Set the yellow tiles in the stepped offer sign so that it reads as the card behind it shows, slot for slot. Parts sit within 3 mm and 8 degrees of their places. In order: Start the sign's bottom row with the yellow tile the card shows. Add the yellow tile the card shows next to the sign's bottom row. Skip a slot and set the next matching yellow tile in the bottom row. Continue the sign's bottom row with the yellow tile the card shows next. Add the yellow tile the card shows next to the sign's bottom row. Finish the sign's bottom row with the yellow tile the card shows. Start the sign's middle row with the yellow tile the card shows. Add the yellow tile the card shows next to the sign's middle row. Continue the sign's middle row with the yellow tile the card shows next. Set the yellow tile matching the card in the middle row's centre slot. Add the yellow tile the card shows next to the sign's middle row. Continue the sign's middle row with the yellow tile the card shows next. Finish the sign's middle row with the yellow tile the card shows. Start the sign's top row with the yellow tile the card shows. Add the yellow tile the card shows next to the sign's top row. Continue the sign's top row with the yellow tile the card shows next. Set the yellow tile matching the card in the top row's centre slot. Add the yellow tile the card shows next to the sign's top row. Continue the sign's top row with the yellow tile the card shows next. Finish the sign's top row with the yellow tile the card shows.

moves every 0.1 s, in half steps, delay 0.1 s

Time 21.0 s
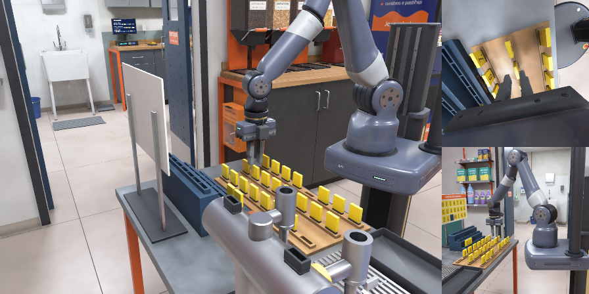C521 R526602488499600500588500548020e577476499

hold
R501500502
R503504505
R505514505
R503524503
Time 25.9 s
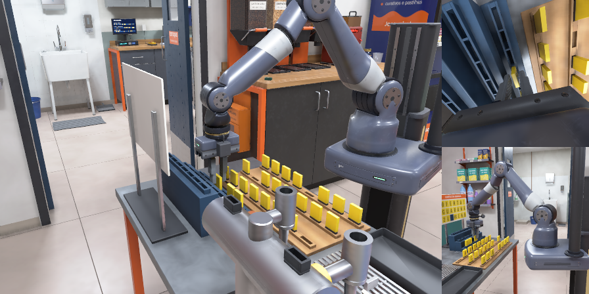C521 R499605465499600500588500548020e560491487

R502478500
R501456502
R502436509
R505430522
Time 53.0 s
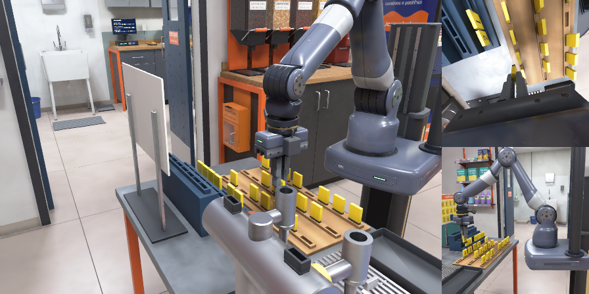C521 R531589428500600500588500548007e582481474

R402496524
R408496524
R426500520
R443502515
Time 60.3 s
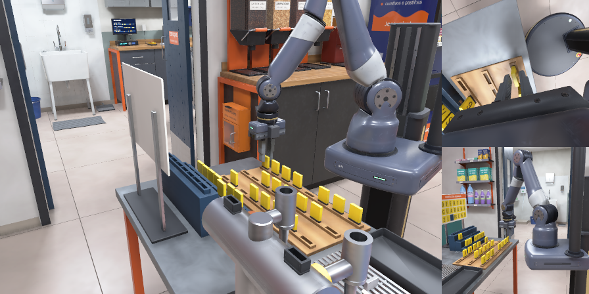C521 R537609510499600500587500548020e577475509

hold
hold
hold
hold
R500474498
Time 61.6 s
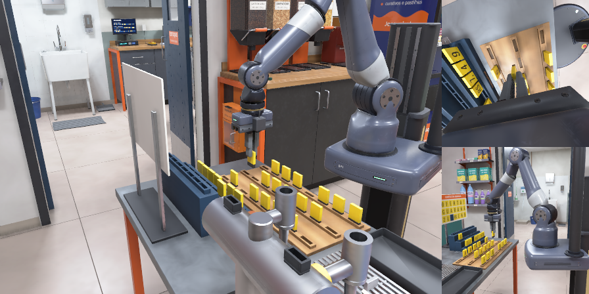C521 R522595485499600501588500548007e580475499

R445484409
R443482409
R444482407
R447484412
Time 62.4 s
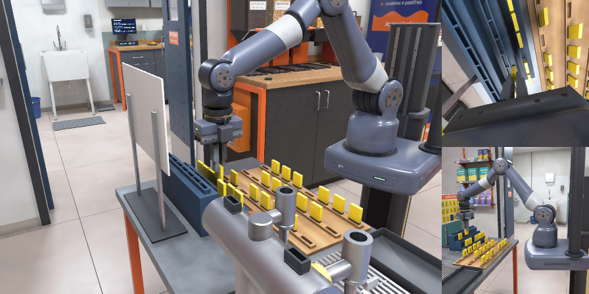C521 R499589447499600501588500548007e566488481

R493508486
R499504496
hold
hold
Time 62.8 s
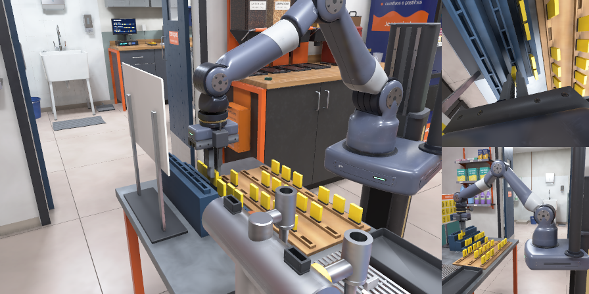C521 R497590443499600501588501548007e563492478

hold
hold
hold
R501498504
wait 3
R501502502
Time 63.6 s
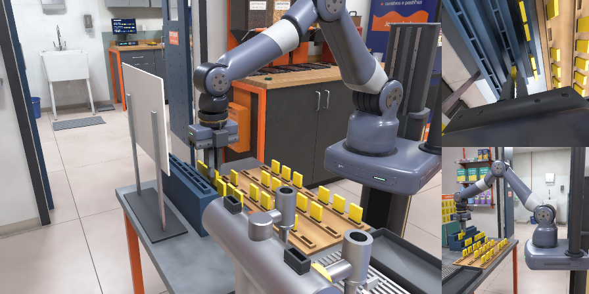C521 R497590444499600500588501548007e563492478

R501506502
R501510502
R500512500
R500516500
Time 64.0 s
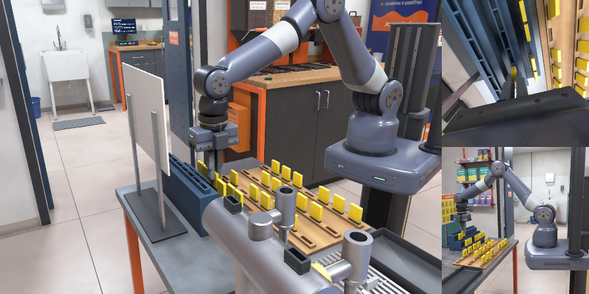C521 R497592444499600501588500548007e563492478

R502516500
R501510502
hold
hold
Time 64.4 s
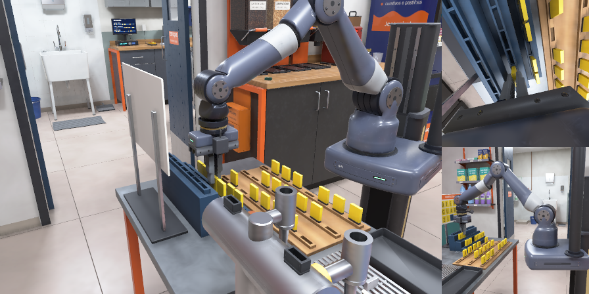C521 R497594444499600500588501548007e562493477

R501504502500500500513
hold
hold
hold
R502486500
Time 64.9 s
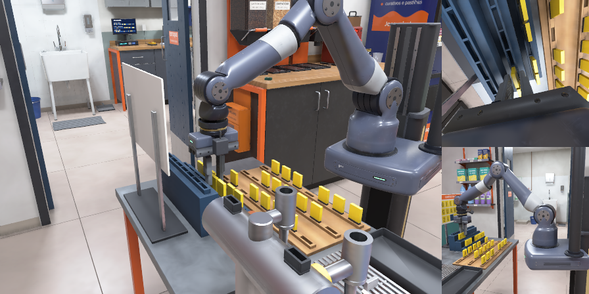C521 R497595444499600500588501548020e562493478

R502464500
R510444502
R523430505
R550444507
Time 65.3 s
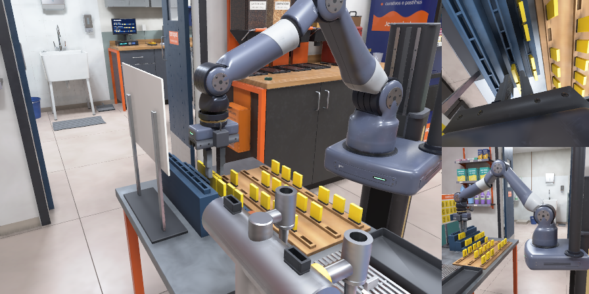C521 R497588444499600500588501548020e564490479

R577480512
R591510513
R597522515
R597524515500500498500
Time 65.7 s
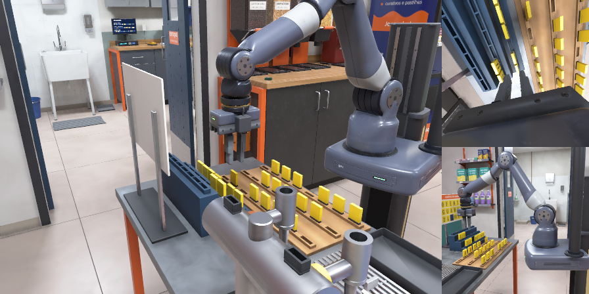C521 R509582446499600500588501548020e576481482

R597524515
R595524516
R595524516
R593524514
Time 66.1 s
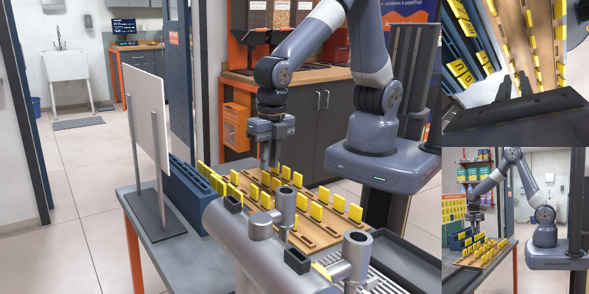C521 R534589449499600500588501548020e586475485

R593524514
R595526514
R591526515
R581526513
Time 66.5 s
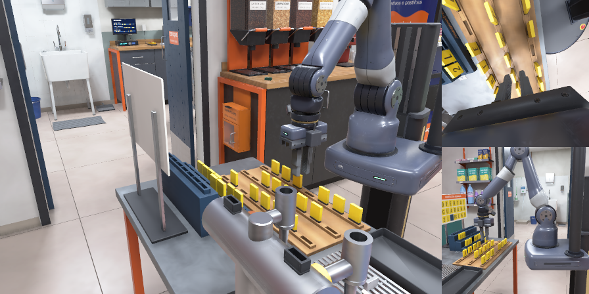C521 R554594451499600500588501548020e595471487

R561524510
R541522508
R521518505
R508510502
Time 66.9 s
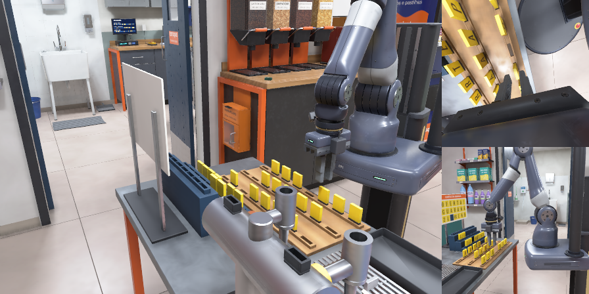C521 R567599453499600500587501548020e600470486

hold
hold
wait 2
R498500500
hold
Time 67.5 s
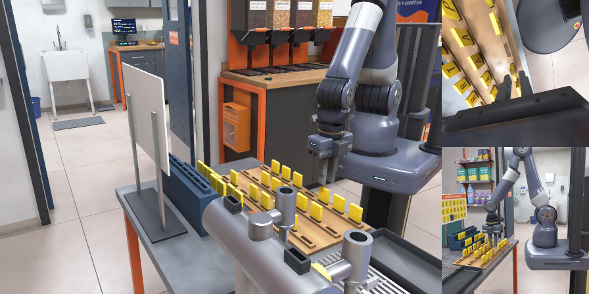C521 R569601453500600500588500548020e599470485

hold
hold
R497504497
R496512493
R497522495
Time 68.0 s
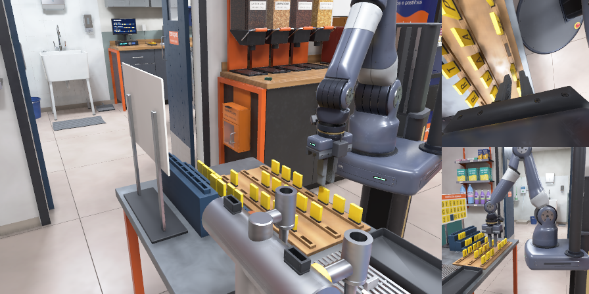C521 R569601453500600500587500548020e598471485

R499528498
R500526500
R500520502
R500512502
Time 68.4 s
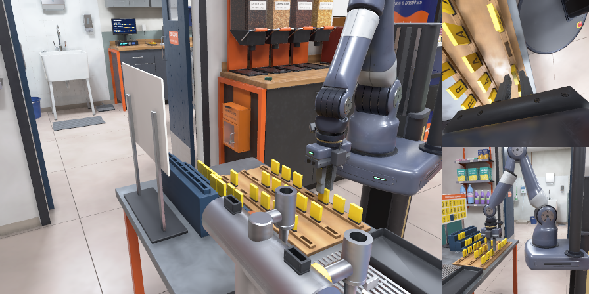C521 R568607452500600500587500548020e594473480

hold
hold
hold
R501498502500500500480
hold
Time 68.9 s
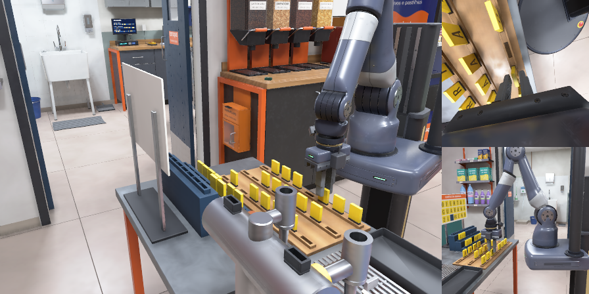C521 R568609452500600500587500548020e593474479

hold
hold
hold
hold
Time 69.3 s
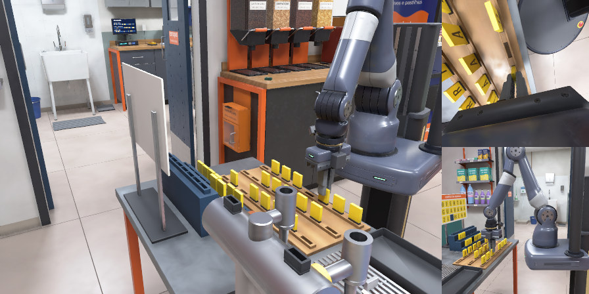C521 R568609452500600500587500548007e593474479

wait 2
R498476501
R490452500
R461444501
R430448500
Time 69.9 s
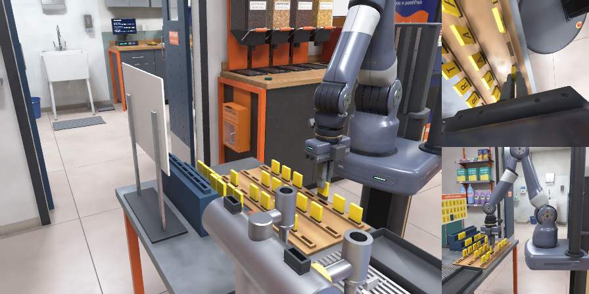C521 R567604452500600500588500548007e596472483

R411452502
R405454502
R403454502
R403456500
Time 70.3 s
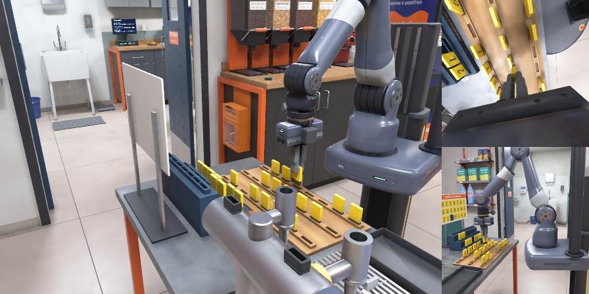C521 R547591452500600500588500548007e594471487

R402456500
R401454502
R401454503
R401454502
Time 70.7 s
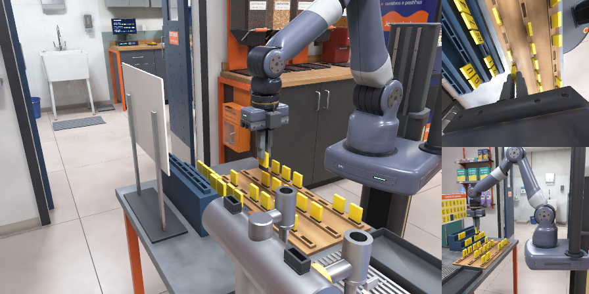C521 R528582453500600500588500548007e586474488

R401454502
R405458502
R403472500500498502500
R408494499
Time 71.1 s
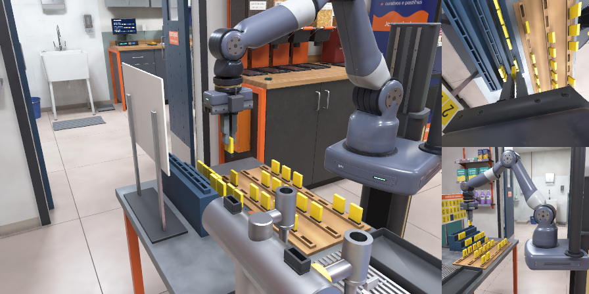C521 R506572453500600501588500548007e576480487

R441540497
R476578496
R495578495
R501562496
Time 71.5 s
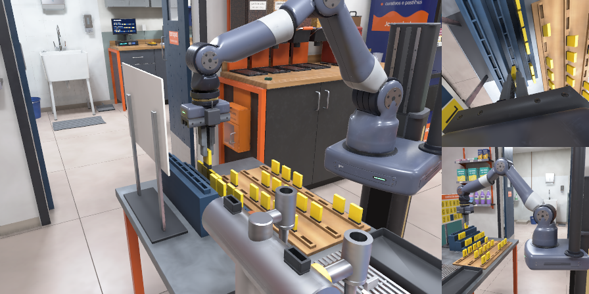C521 R492582452500600501587500549007e564489483

R502540499
R502522499
hold
hold
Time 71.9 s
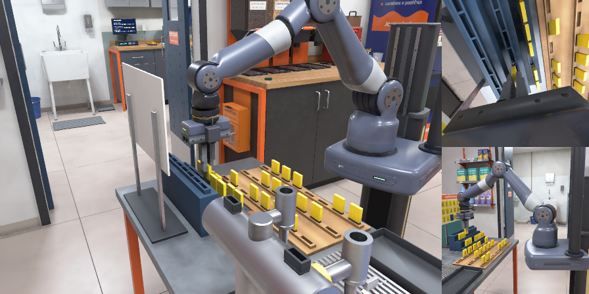C521 R492590452499600501587500549007e561492482

hold
R501498502
hold
R503498503
hold
R501498502
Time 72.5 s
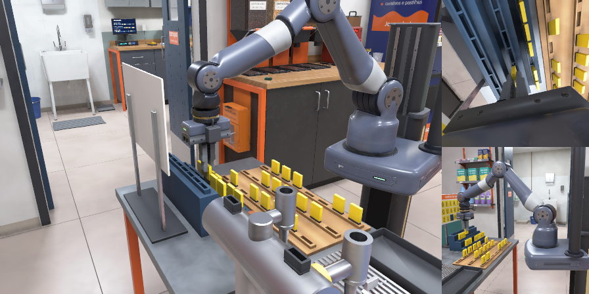C521 R492590452499600501587500549007e561492482

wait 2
R502502500
R501506502
R501510502
R501514502
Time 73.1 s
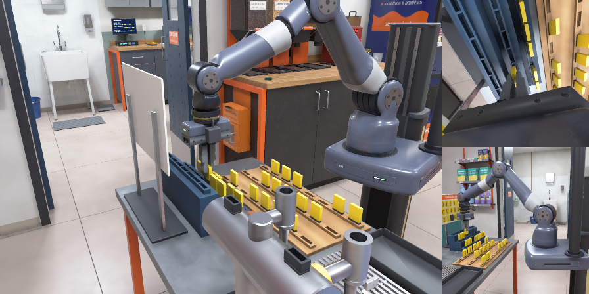C521 R492591452499600501587500549007e561492482

R502516500
R500516500
R500508500
R501502502
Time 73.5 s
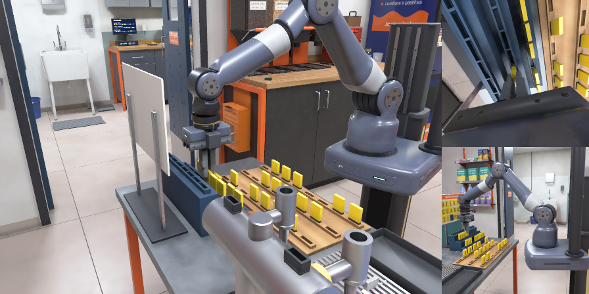C521 R492594452499600501587500549007e560493481

hold
R501502502500502500500
hold
hold
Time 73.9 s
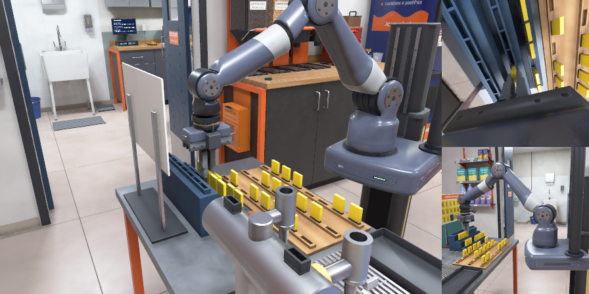C521 R492594452499600500587501548007e560493481

R501502502500500500513
hold
hold
hold
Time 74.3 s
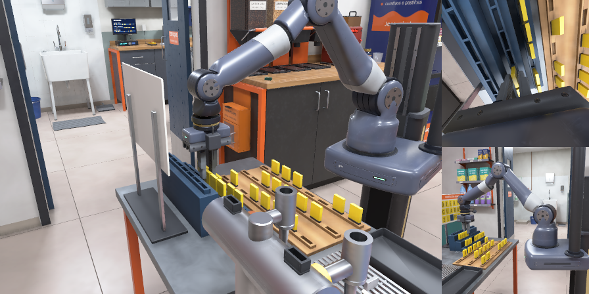C521 R492595452499600500588501548020e560494481

R502494500
R502476500
R502454499
R509434496
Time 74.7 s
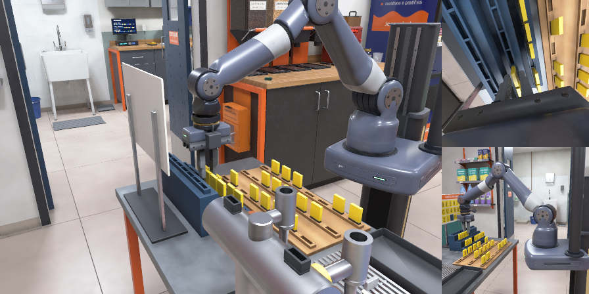C521 R492594452499600500588500548020e560493482

R525430491
R551464483
R574506472
R584532466
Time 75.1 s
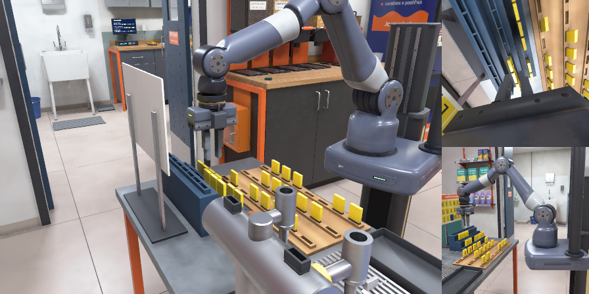C521 R498581450499600500588501548020e567486483

R581540468
R583542468
R581542470
R579540469
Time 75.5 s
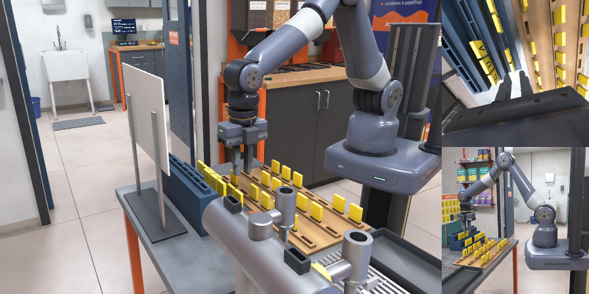C521 R516590442499600500588501548020e575483479

R577540471500500498500
R563534478
R547528484
R529520490
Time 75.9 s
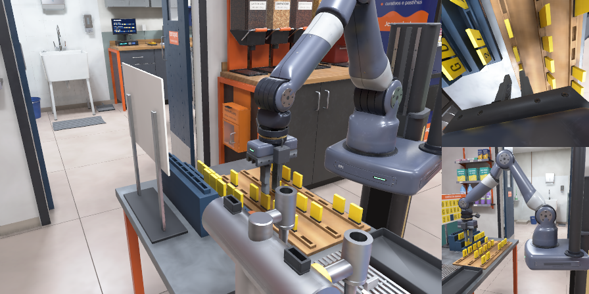C521 R532598435499600501588500548020e579482474

R514512495
R504506499
hold
hold
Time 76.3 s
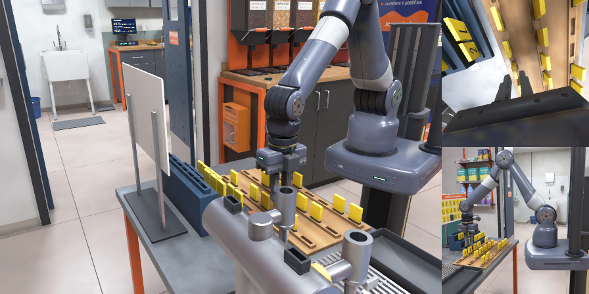C521 R536602434500600501588500548020e580483472

hold
R499516504
R499532506
R499532506
R500522502
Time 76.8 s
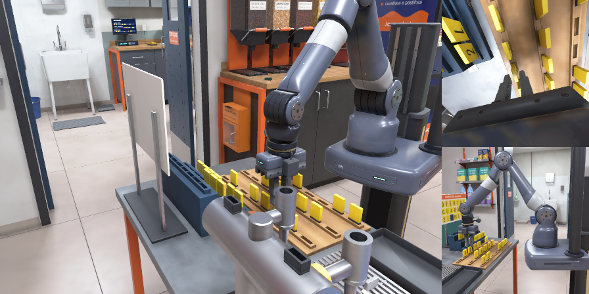C521 R535604434500600500588500548020e578484471

R501510502
hold
hold
hold
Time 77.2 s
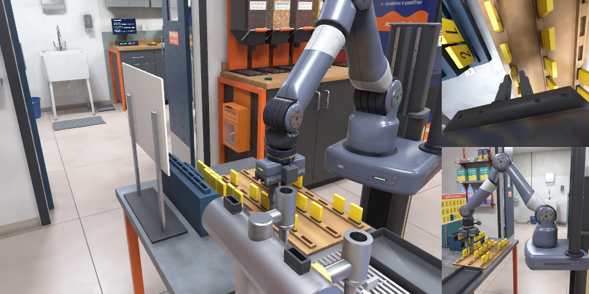C521 R535609434500600500588500548020e577486470

R500500500500500500480
hold
hold
hold
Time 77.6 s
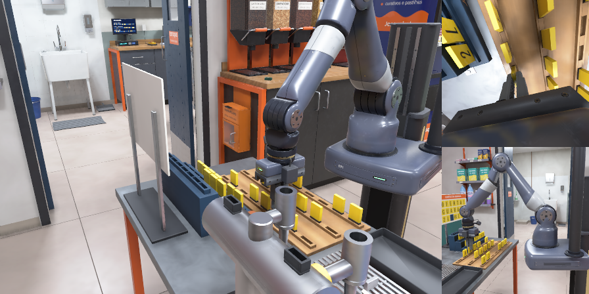C521 R535609434500600500588500548008e577486470

hold
hold
R501474502
R499448504
R490428508
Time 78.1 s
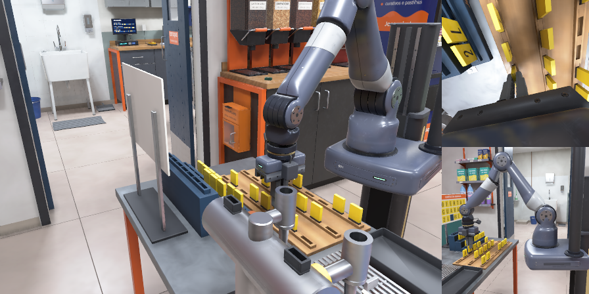C521 R535605434499600500588500548007e578485471

R476418513
R455420526
R434432538
R422442545
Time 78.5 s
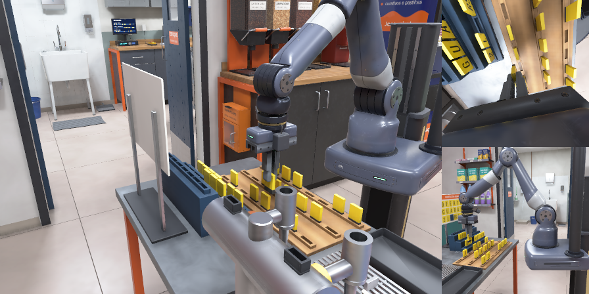C521 R528588438500600500588500548007e582479478

R421450547
R417452548
R419454547500498502500
R417450548
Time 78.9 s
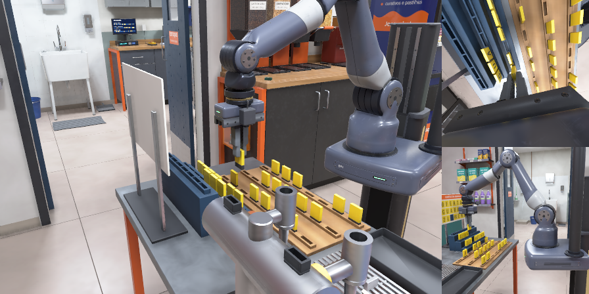C521 R510577449500600501588500548007e577480484

R419456547
R422478543
R427506538
R454548522
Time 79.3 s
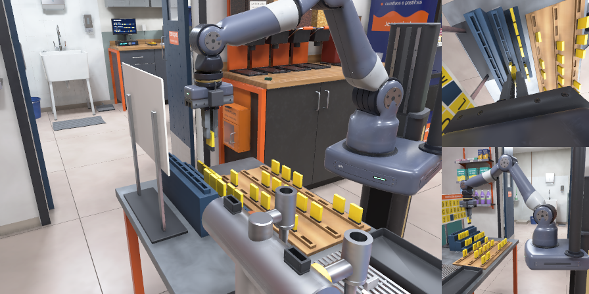C521 R494570458500600500587500549007e569484487

R483580504
R499578496
R503562497
R502538499
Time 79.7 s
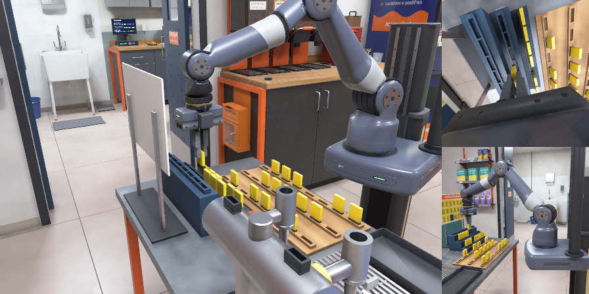C521 R488584460500600501587500549007e561491486

R502522499
hold
R502500500
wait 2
R501502502
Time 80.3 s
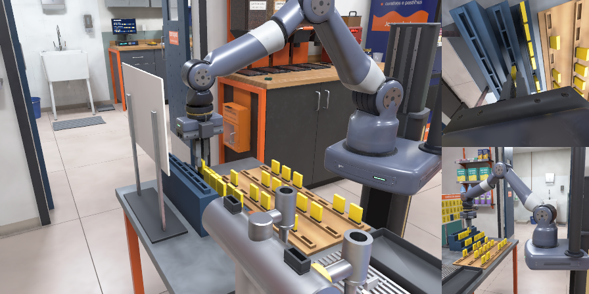C521 R488590460499600500587500549007e559493485

R501506502
R501510502
R502512500
R502514500
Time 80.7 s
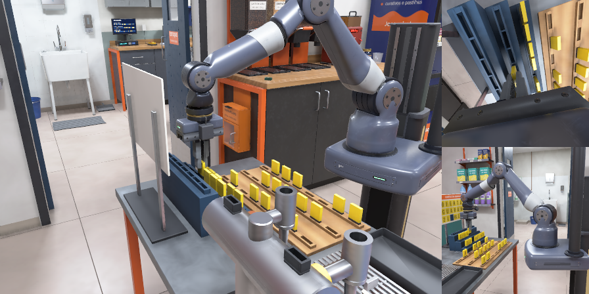C521 R488591460499600500587500549007e558493485

R501516502
R501510502
hold
hold
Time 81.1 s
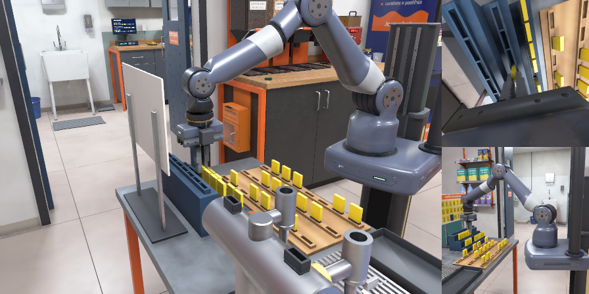C521 R488595460499600500587500549007e557494485

R502500500500502502513
hold
R502498500500500500500
hold
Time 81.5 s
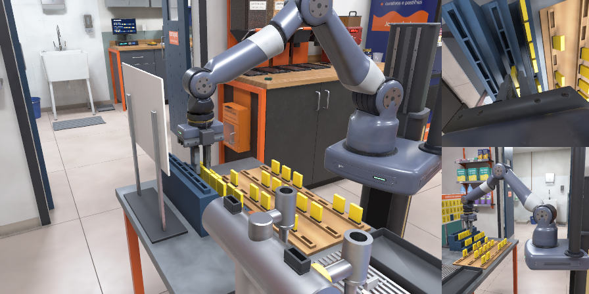C521 R488595460499600500588501548020e558494485

R501486502
R501462502
R510438500
R529428499
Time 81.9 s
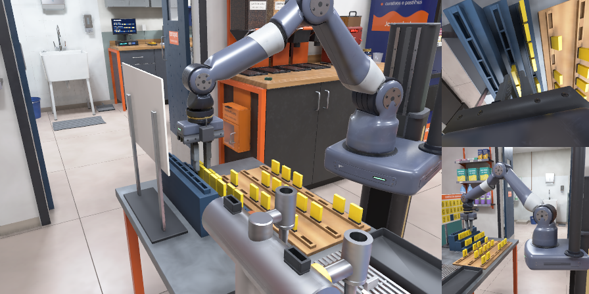C521 R488591460499600500588501548020e559492486

R556448497
R586490493
R600526493
R607538492500500498500
